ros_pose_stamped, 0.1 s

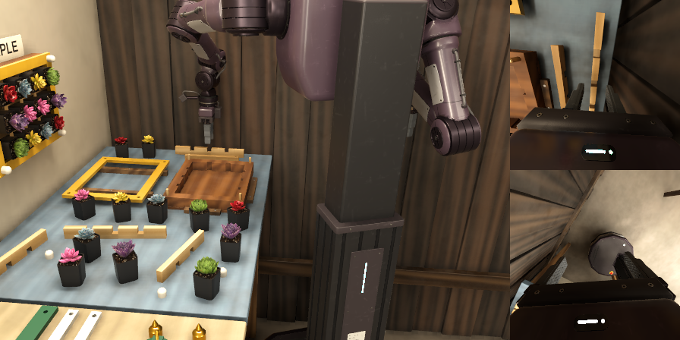R 278 -303 975, 0 0 -100, -93 -36 0, 110. L 596 223 866, 0 0 -100, 94 -35 0, 41. Base. Camera -934 472 1411, 89 -24 -40, -26 -97 2
right_pose: {position: {x: 0.2775, y: -0.3031, z: 0.9747}, orientation: {x: 0.825, y: -0.565, z: 0.001, w: 0.001}}
right_gripper: {position: 0.1100}
left_pose: {position: {x: 0.5958, y: 0.2232, z: 0.8659}, orientation: {x: 0.820, y: 0.572, z: -0.001, w: 0.003}}
left_gripper: {position: 0.0405}
base: {forward: 0.0000, left: 0.0000, turn_left: 0.000}

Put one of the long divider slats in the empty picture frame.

right_pose: {position: {x: 0.2779, y: -0.3037, z: 0.9727}, orientation: {x: 0.825, y: -0.565, z: 0.002, w: 0.001}}
left_pose: {position: {x: 0.5956, y: 0.2236, z: 0.8631}, orientation: {x: 0.820, y: 0.572, z: 0.000, w: 0.003}}
base: {forward: -0.0001, left: 0.0000, turn_left: 0.000}
